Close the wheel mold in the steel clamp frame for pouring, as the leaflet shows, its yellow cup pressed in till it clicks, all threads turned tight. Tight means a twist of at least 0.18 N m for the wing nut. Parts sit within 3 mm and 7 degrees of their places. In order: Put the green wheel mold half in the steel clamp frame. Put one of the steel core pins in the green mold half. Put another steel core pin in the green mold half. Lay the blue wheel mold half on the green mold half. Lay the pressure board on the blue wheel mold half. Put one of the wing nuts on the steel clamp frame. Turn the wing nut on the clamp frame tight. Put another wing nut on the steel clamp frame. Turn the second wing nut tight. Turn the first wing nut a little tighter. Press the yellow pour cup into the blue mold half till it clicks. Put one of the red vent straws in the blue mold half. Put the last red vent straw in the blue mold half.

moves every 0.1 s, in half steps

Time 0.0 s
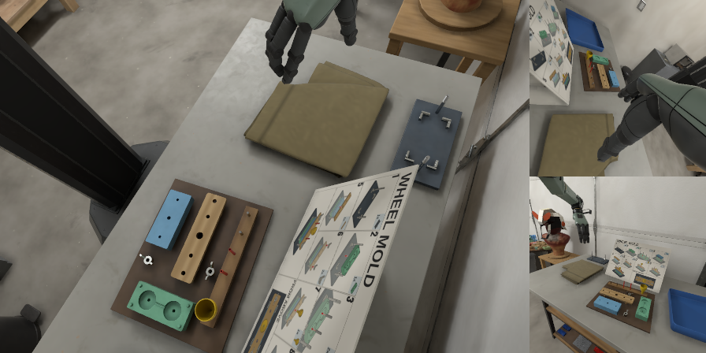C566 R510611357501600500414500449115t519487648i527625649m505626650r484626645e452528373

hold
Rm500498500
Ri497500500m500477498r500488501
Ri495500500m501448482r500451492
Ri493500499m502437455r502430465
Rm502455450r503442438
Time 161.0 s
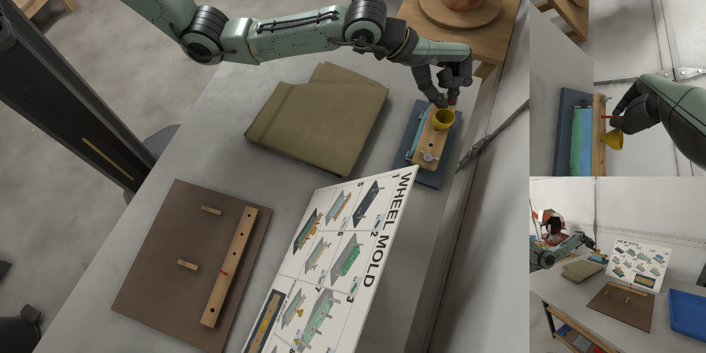C566 R581651358538574444590485541000t520546649i522567650m508553578r487551569e452630394

hold
R500506502
R500512502
R500510500
hold
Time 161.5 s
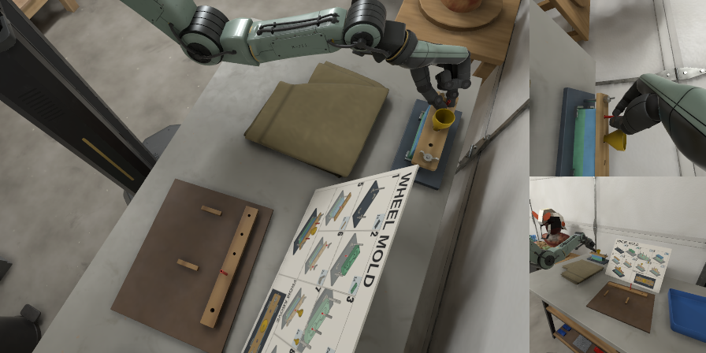C566 R581653358538574444590485541000t520546649i522567650m508553578r487551569e451630394

R498500500
hold
hold
hold
R500498500t500504499i500497499
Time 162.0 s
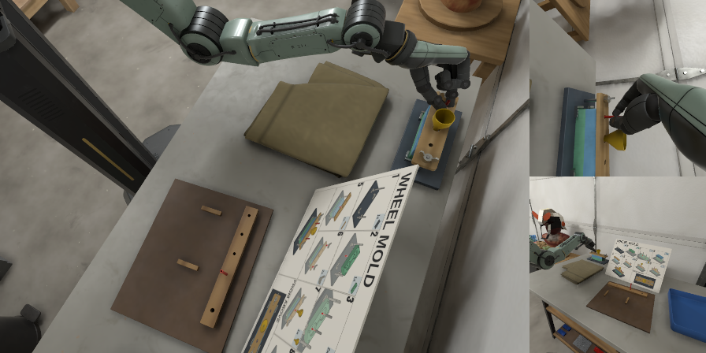C566 R581653358538574444590485541000t520546649i522567650m508553578r487551569e451630394

Rt501500500i500499500
R500498500t500499500i500501500
hold
Rt500499500i500501500
Rt500499500i500501500
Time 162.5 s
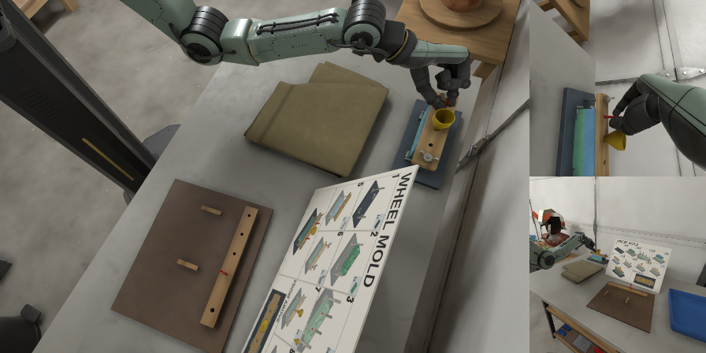C566 R581653358538574444590485541000t520544649i522569650m508553578r487551569e451630394

Rt500495500i499505500m500500501r500500501
Rt500494500i499506500m500501504r500498505
Ri500504500m500500505r500499506
Ri500501500m500500505r500499507
Rm500501504r500499506
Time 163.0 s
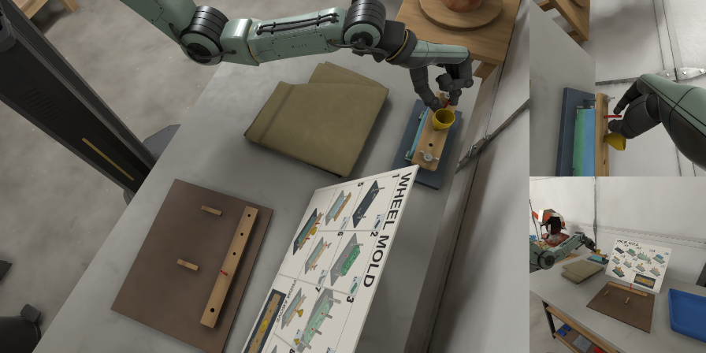C566 R581653358538574444590485541006t520538649i521574650m508553584r487549576e451630394

Rm500500503
R500496500m500500503
R500484500r500500501
R498470500m499500502
R491456498
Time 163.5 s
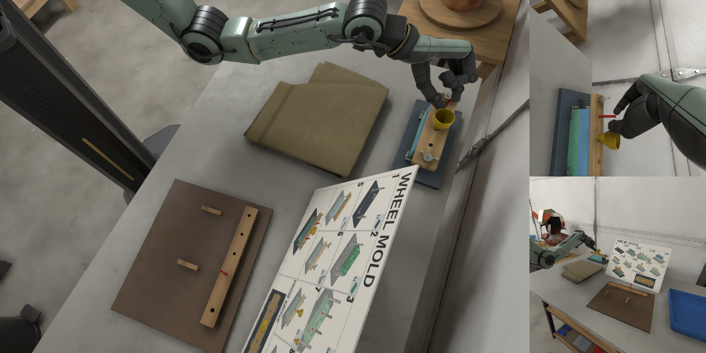C566 R581649358538574444590485541006t520538649i521573650m508553588r487548579e452629394

R478450492m500499502
R451454478
R425466469
R410476462
R405484456
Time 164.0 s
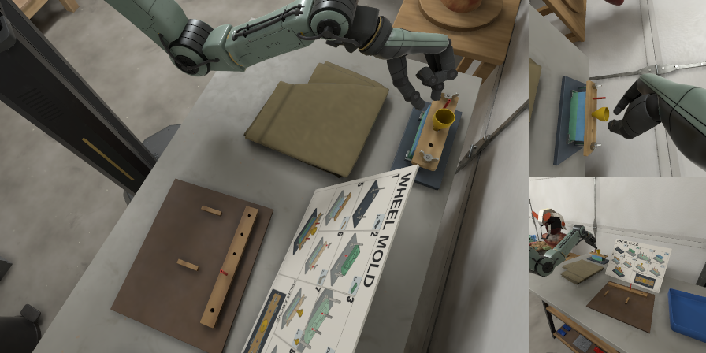C566 R563638350539573444590484541006t520538649i521573650m508552589r487548580e444635392

R404492454
R406498452
R407500450
R407502448
R409504445
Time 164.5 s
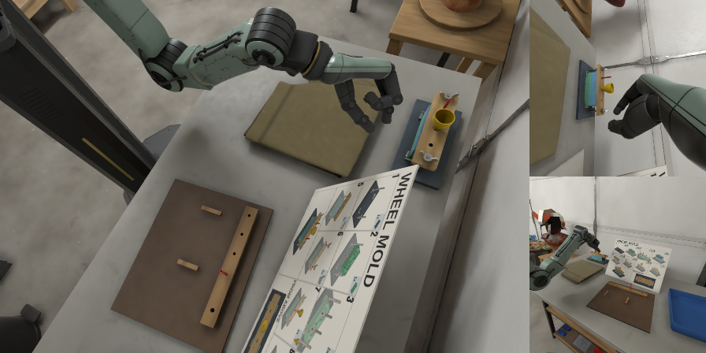C566 R537638337539573444590484542006t520538649i521573650m508552589r487548580e427644388

R411506445
R410508443
R412510441
R414510439500500500500
R413512437
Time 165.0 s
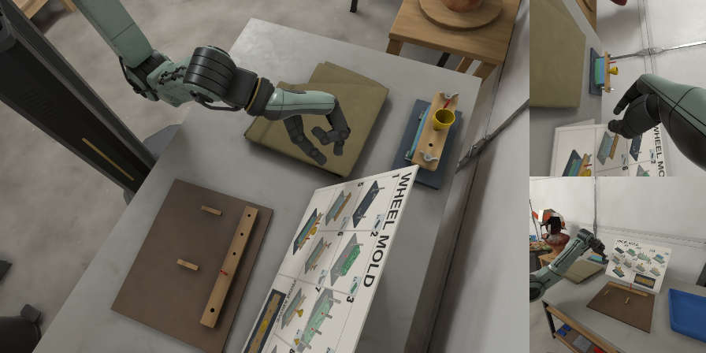C566 R513639321539573444589484542006t520538649i521573650m508552589r487548580e414648385

R415514436
R417514434
R420514431
R420516431
R422516429
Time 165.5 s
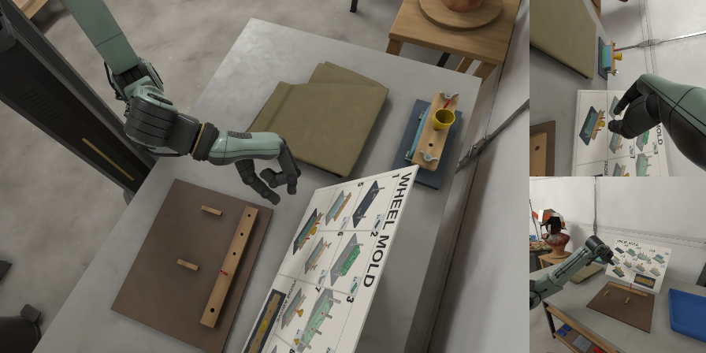C566 R490643303540573444589484542006t520538649i521573650m508552589r487548580e405649381

R424518428
R426518428
R428518426
R431520425
R434522429
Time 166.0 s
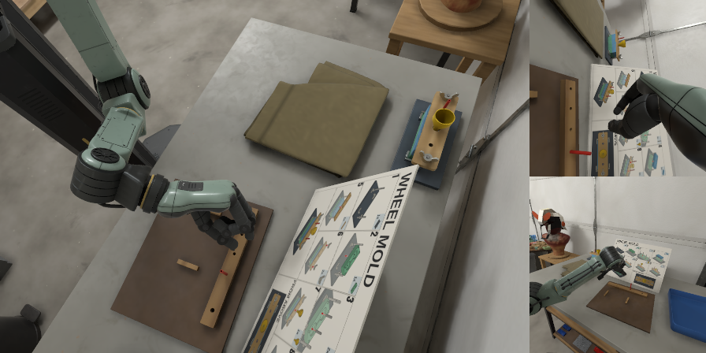C566 R470649283540573444589484542006t520538649i521573650m508552589r487548580e399647372

R444522437
R454522449
R469520465
R482516479
R492508489
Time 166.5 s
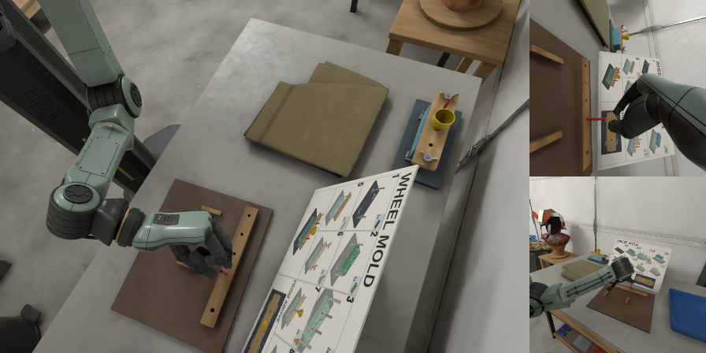C566 R461654272539573444589484542006t520538649i521573650m508552589r487548580e395645366

hold
hold
hold
hold
R500514500502500500500
R500530500
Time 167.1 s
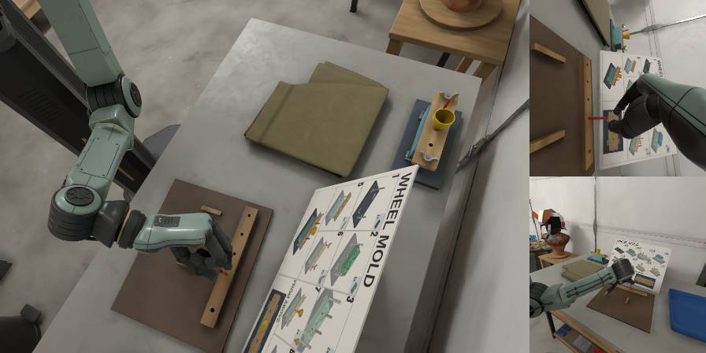C566 R460656272539574445590484541006t520538649i521573650m508552589r487548580e395645366

R498536500
R498534500
R500528500
R500520502
R500510502
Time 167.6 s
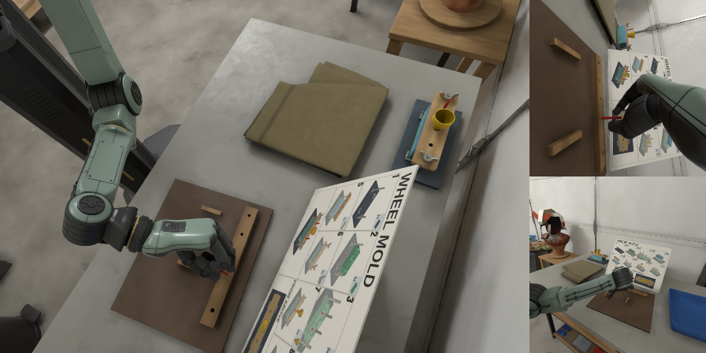C566 R460664272539574445590484541006t520538649i521573650m508552589r487548580e395646368

hold
R500500500
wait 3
R498500498t499505500i500497500
Rt499506500i500496500
Rt500506500i501495500
Rt500506500i500495500
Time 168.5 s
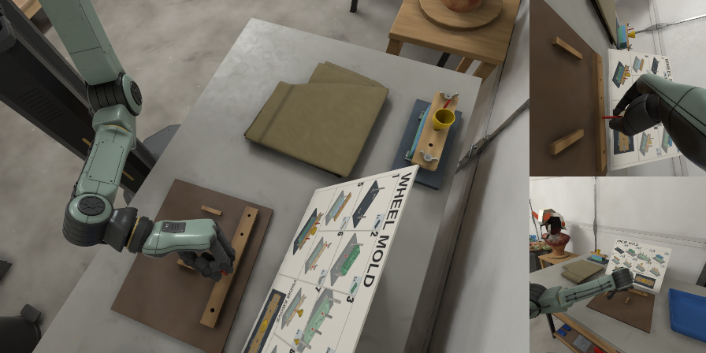C566 R460664272539574445590484541000t519544649i522570650m508552589r487548580e395646368

Rt500506500i500495500
Rt500502499i500498500
Rt501504498i501496498m500500499r500500499
Rt501506497i501493497m500499496r500500496
Rt501507498
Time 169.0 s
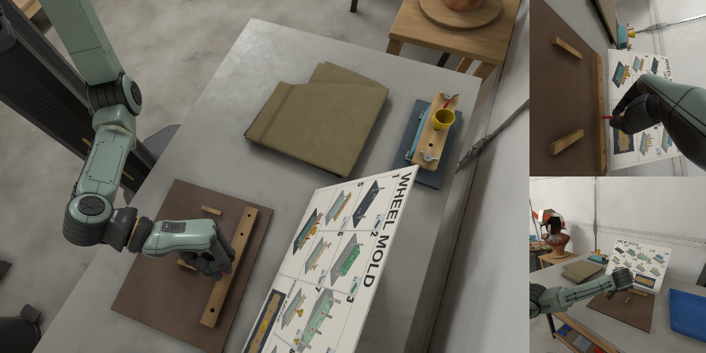C566 R460664272539574445590484541000t520546649i522567650m508552588r487548578e395646368

Rm500500496r500500496
Rm500500496r500500497
R498496500m500500496r500500497
R500484500m500500496r500501497
R500472502
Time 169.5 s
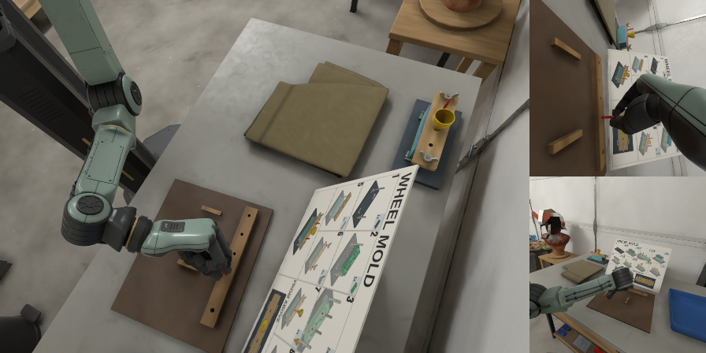C566 R460663272539574445590484541000t520546649i522567650m508552581r487549572e395646368

R506462513502504502500m500501497r500501498
R515458528502508502500
R534460551502512502500m500501498r500501498
R547464571502516502500
R556468581502518502500
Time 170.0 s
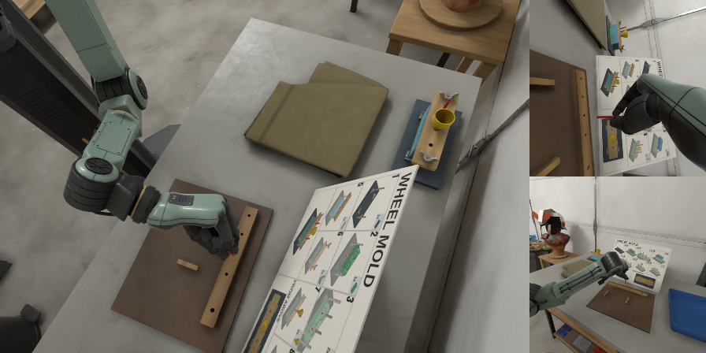C566 R466652282533575443593484533000t520546649i522567650m508553578r487550569e397648375

R560474583502518502500
R565478580502518502500
R569480577504518501500
R572482574504516501500
R576484573502516502500
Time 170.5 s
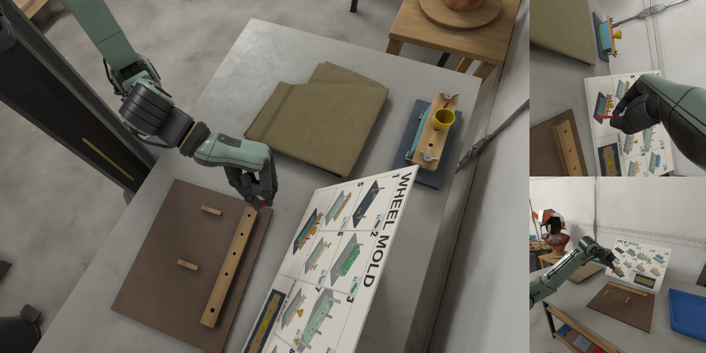C566 R484646304520578441598486515000t520546649i522567650m508553578r487550569e402651387

R580486569502518502500
R583486564504518501500
R588488559504516501500
R591490555502516502500
R593492550502518502500
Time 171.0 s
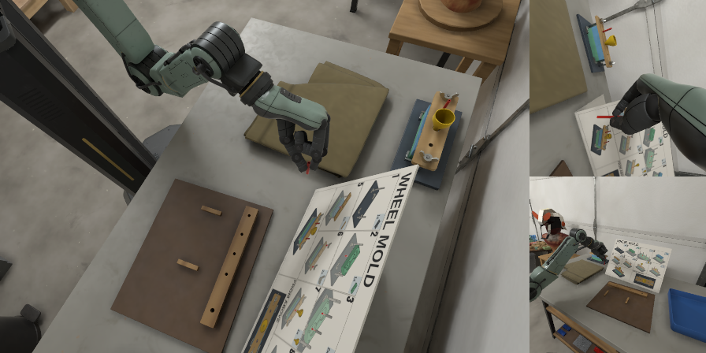C566 R508643321508580440599488497000t520546649i522567650m508553578r487550569e415649391

R596492546504518501500
R599492539504518501500
R600494535502516502500
R601496530502516502500
R600498524502518502500
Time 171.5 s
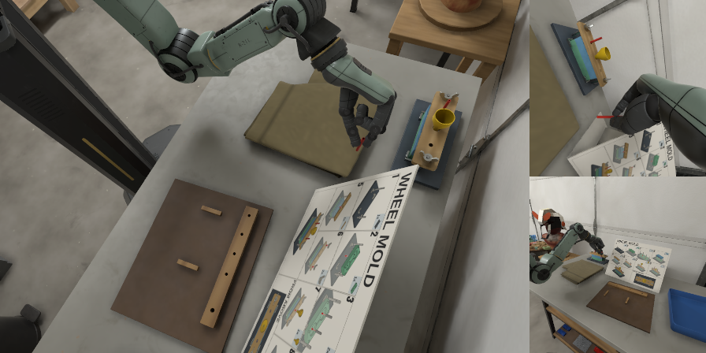C566 R534641332495582443597491479000t520546649i522567650m508553578r487550569e438639392

R597500519502516502500
R594500513504514499500
R585502507504514499500
R576504502502512500500
R570508504502510500500
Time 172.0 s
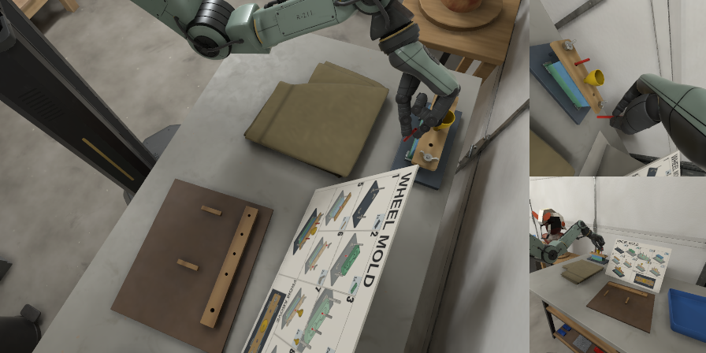C566 R559642335485583446593494464000t520546649i522567650m508553578r487550569e459622393

R561510501502508500500
R554512496502508500500
R546514496502508500500
R532520496
R516522497502502500500
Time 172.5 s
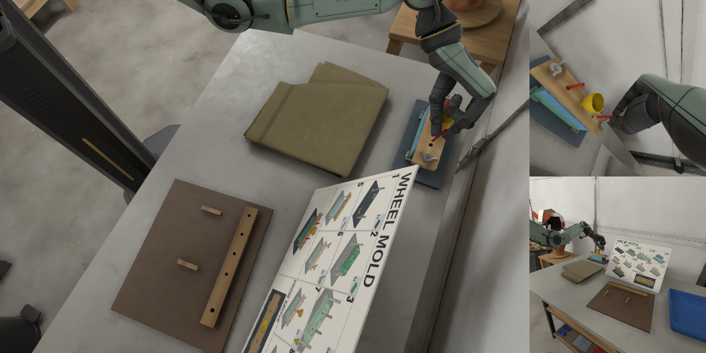C566 R573645336480584449590495456000t520546649i522567650m508553578r487550569e471606392

R504514497
R499504496
hold
hold
hold
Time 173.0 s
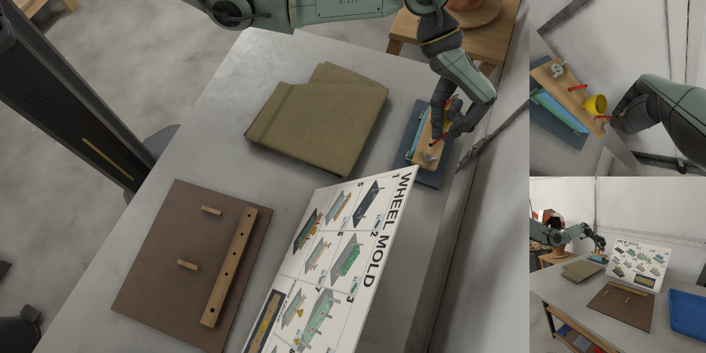C566 R573647335480584450590495456000t520546649i522567650m508553578r487550569e472605392

R496504501498500500500
R494506503
R496506503498500502500
hold
R500502498
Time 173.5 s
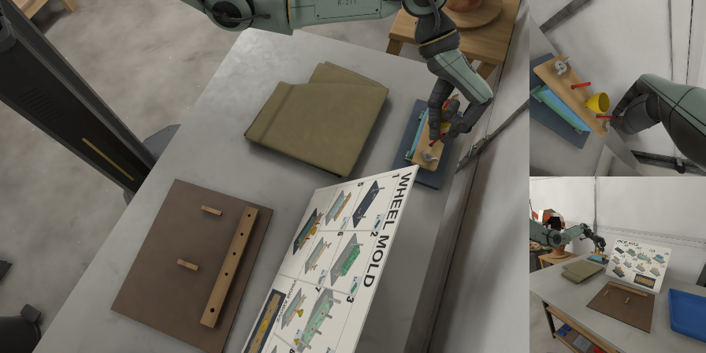C566 R572648336479583449590495456000t520546649i522567650m508553578r487550569e472606392

R499502496
R499502496498500500500
R500500500496500499500
R501502504491500498500
R499502506489500498500
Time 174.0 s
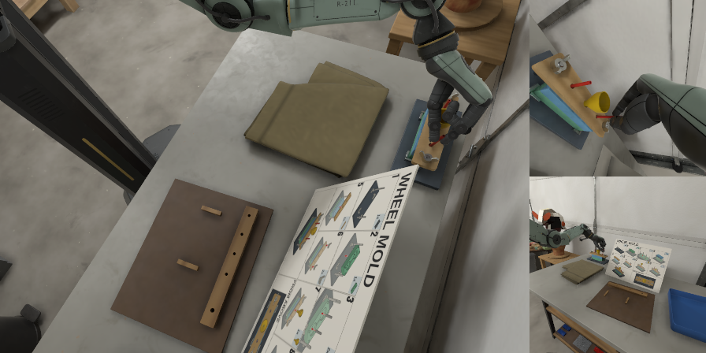C566 R572649335479581446590493456000t520546649i522567650m508553578r487550569e471607393

R499504508492500499500
R499504506494498499500
R498506502500500500500
R500504498506500501500
R502502498506500501500
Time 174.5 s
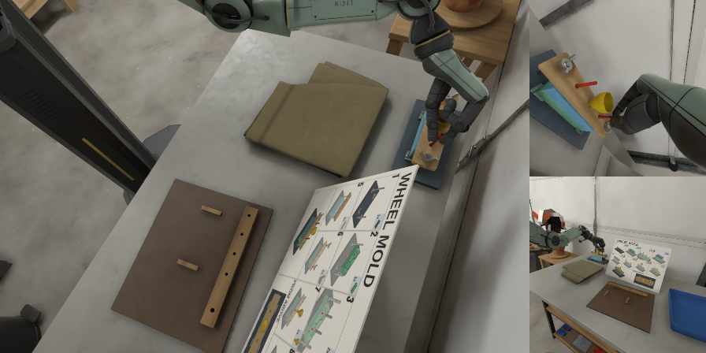C566 R572650336480580444590492457000t520546649i522567650m508553578r487550569e471608394

R500504500
R498504500
hold
R500502500
R500502502498500500500
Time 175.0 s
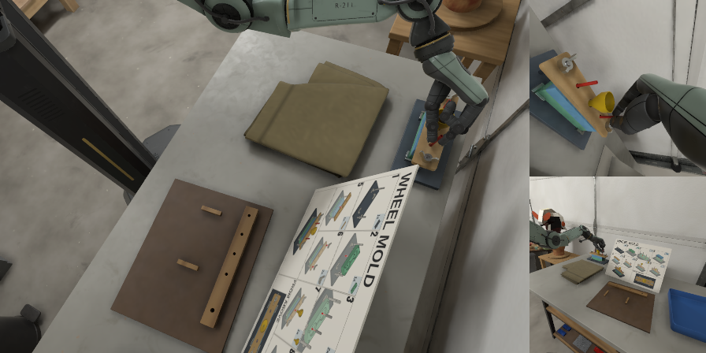C566 R572651336480581445590493456000t520546649i522567650m508553578r487550569e471608394

R500500502492500499500
R499502504489500498500
R499502506487500498500
R499502506487500498500
R499502506487500498500
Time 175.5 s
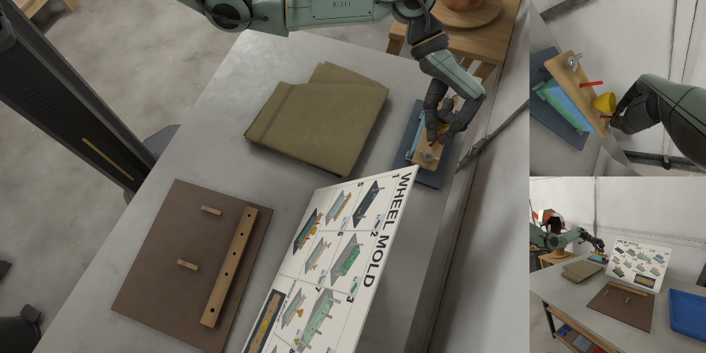C566 R572651337481576437590488457000t520546649i522567650m508553578r487550569e470610396

R499502506489500498500
R499502506
hold
hold
hold
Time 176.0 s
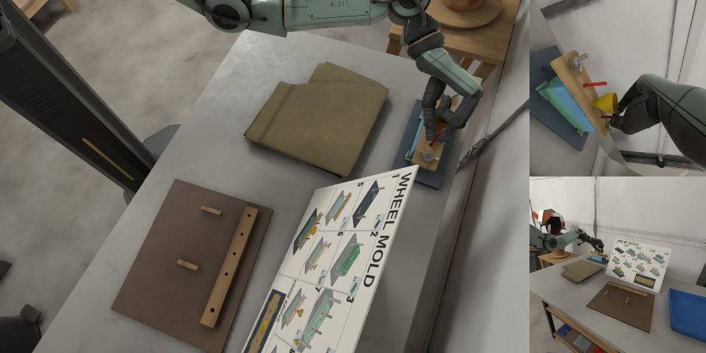C566 R572651338481573434589485458000t520546649i522567650m508553578r487550569e469611398

R500504500
R500508500
R500508500
R500508500
hold
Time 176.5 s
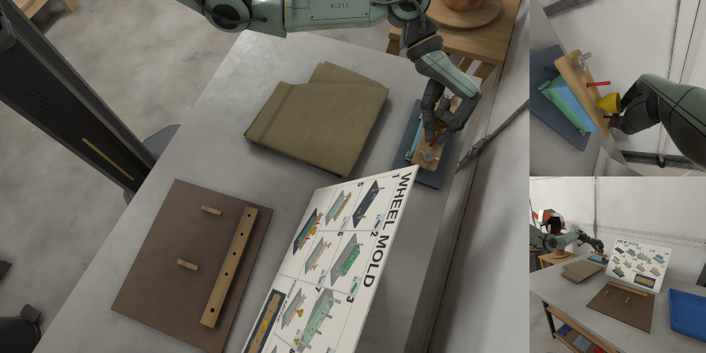C566 R572653338481573434589485458000t520546649i522567650m508553578r487550569e469611398

hold
hold
Rt500503499i500497499
R500498500t501500500i500499500
Rt500499500i500501500
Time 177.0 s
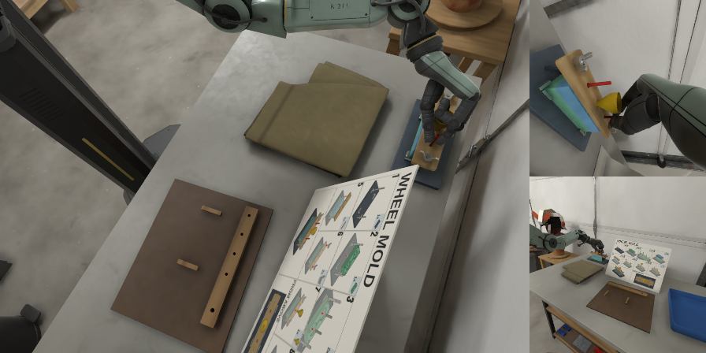C566 R572653338481573434589485458000t520546649i522568650m508553578r487550569e469611398

hold
Rt500499500i500501500
Rt500499500i500501500
Rt500495500i499505500m500500501r500500501
Rt500494500i499506500m500501504r500499505
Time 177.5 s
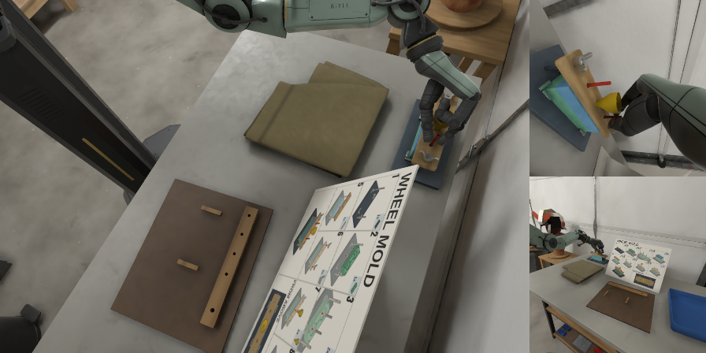C566 R572653338481573434589485458002t520542649i521571650m508553579r487550570e469611398

Ri499504500m500501505r500499507
Rm500499508r500499507
Rm500498505r500499505
Rm500499505r500499503
hold
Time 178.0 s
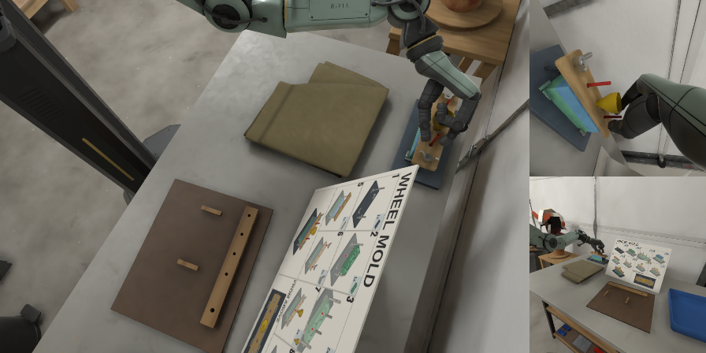C566 R572653338481573434589485458006t520538649i521574650m508552588r487548579e469611398

Rm500500502r500500501
R498498500
R498484500
R500468500
R500450500
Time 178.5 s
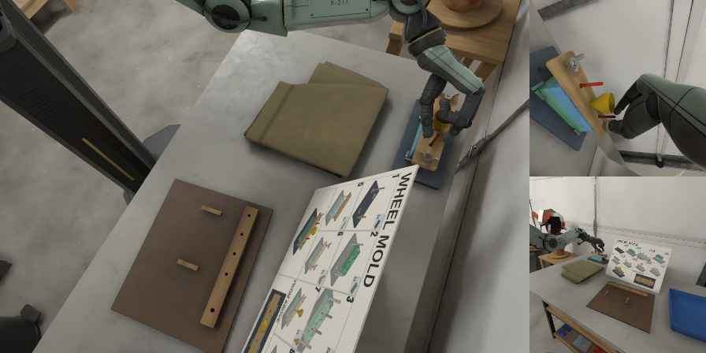C566 R572648338481573434589485458006t520538649i521574650m508552589r487548579e469612398

R498440500
R496430501
R491426504
R479434506
R469448510
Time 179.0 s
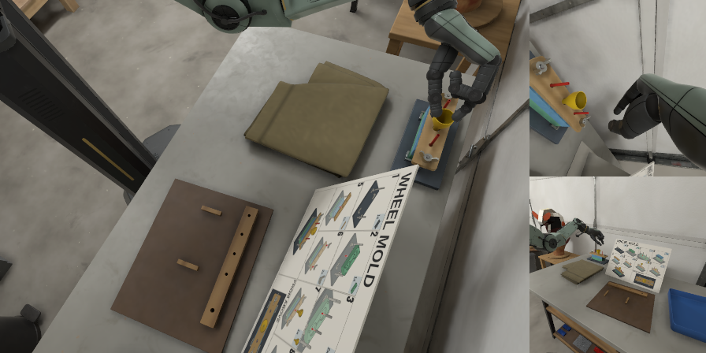C566 R569630339482573434590485458006t520538649i521574650m508552589r487548579e469612398

R471464509
R479478506
R491490504
hold
R500500500
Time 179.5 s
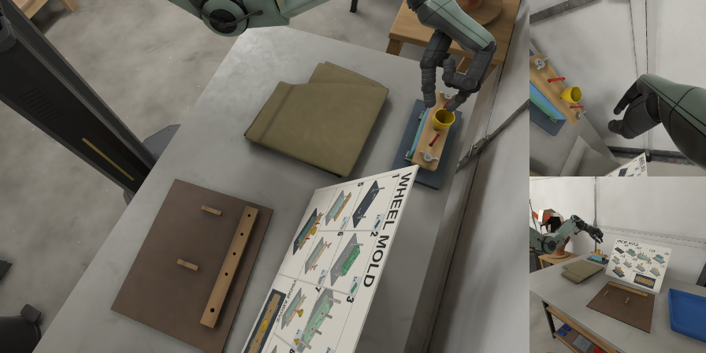C566 R565626340481573434589485458006t520538649i521574650m508552589r487548579e467615399

hold
hold
hold
hold
hold
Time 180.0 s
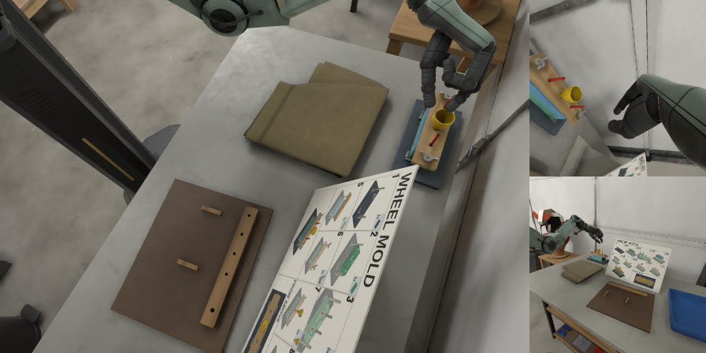C566 R565626340481573434589485458006t520538649i521574650m508552589r487548579e467614399

hold
hold
hold
hold
hold
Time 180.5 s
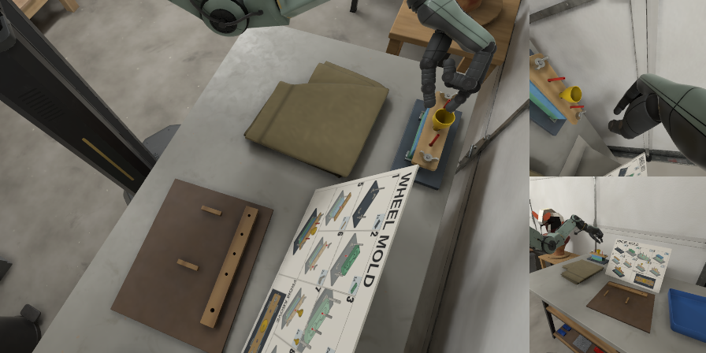C566 R565626340481573434589485458006t520538649i521574650m508552589r487548579e467614399

done
